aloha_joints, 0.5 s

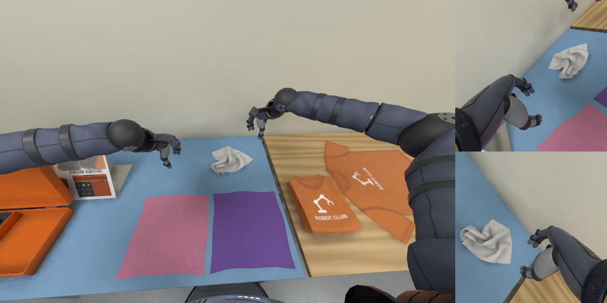R joints 95 40 -99 88 74 -52 33, 651 -153 209, 0 0 -100, 93 37 0, 52, tips 15 13 124, 24 81 125, 6 80 126, -10 40 66, -22 39 59. L joints 101 56 -106 122 58 -62 66, 514 179 209, 0 0 -100, -98 20 -1, 52, tips 15 -14 124, 23 -80 125, 7 -81 125, -10 -40 66, -21 -39 60. Torso joints 717. Base. Head -3 46. Camera 131 -4 629, 70 -4 -72, -5 -100 0
[1.768, 0.970, -1.848, 2.135, 1.013, -1.077, 1.144, 0.54, 0.015, -0.014, 0.124, 0.023, -0.080, 0.125, 0.007, -0.081, 0.125, -0.010, -0.040, 0.066, -0.021, -0.039, 0.060, 1.652, 0.690, -1.730, 1.529, 1.295, -0.899, 0.584, 0.54, 0.015, 0.013, 0.124, 0.024, 0.081, 0.125, 0.006, 0.080, 0.126, -0.010, 0.040, 0.066, -0.022, 0.039, 0.059, 0.717, 0.000, 0.000, 0.000, -0.051, 0.800]

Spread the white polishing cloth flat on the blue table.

[1.760, 0.972, -1.846, 2.138, 1.006, -1.077, 1.146, 0.54, 0.015, -0.014, 0.124, 0.023, -0.081, 0.125, 0.007, -0.081, 0.125, -0.010, -0.041, 0.066, -0.021, -0.039, 0.059, 1.643, 0.692, -1.723, 1.531, 1.287, -0.902, 0.586, 0.54, 0.015, 0.013, 0.124, 0.024, 0.081, 0.125, 0.006, 0.081, 0.126, -0.010, 0.040, 0.065, -0.021, 0.039, 0.059, 0.661, 0.000, 0.000, 0.000, -0.051, 0.800]
